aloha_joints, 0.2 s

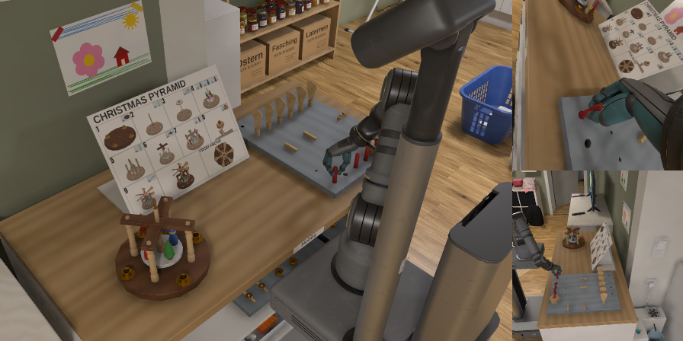R joints 66 28 9 110 40 56 -125, 340 -248 58, 0 0 -100, 76 65 0, 5, tips 13 31 104, 20 49 105, 5 49 105. Torso joints 584. Base. Camera -307 704 971, 56 -54 -63, -69 -72 1
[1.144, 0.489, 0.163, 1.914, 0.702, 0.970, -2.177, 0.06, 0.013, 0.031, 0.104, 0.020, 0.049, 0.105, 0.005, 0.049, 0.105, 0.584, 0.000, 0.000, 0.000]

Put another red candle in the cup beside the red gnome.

[1.141, 0.446, 0.161, 1.909, 0.691, 1.008, -2.143, 0.00, 0.014, 0.042, 0.101, 0.019, 0.042, 0.103, 0.005, 0.044, 0.103, 0.584, 0.000, 0.000, 0.000]
